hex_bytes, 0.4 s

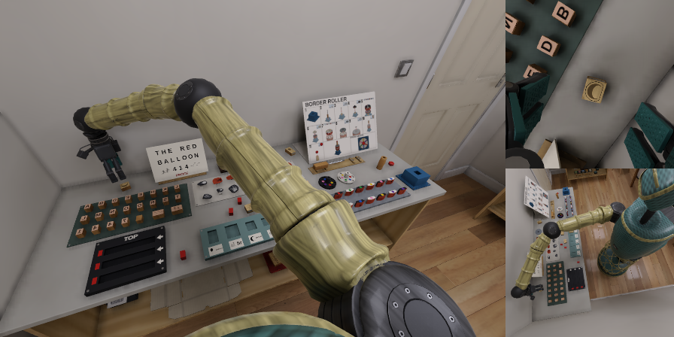R -556 583 672, 0 100 -1, -54 1 84, 92. Base. Head -40 40. Camera 682, 0 64 76, 100 0 0

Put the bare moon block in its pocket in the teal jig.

7FD8138788007FB7EB886800800800800800
